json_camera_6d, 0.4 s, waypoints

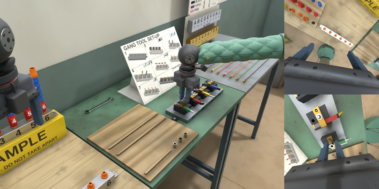R 188 18 1123, 0 85 53, 63 41 -66, 22. L -258 86 522, 0 85 53, 39 -49 78, 110. Camera 1559, 0 -85 -53
{"right": {"position": [0.188, 0.018, 1.123], "rotation": [0.776, -0.334, 0.535, 0.631, 0.411, -0.658], "gripper": 0.022}, "left": {"position": [-0.258, 0.086, 0.522], "rotation": [-0.919, -0.211, 0.334, 0.395, -0.487, 0.779], "gripper": 0.110}}

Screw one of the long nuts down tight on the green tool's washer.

{"right": {"position": [0.189, 0.018, 1.123], "rotation": [-0.014, -0.535, 0.845, 1.000, -0.007, 0.012], "gripper": 0.022}, "left": {"position": [-0.258, 0.086, 0.522], "rotation": [-0.919, -0.212, 0.333, 0.395, -0.488, 0.779], "gripper": 0.110}}
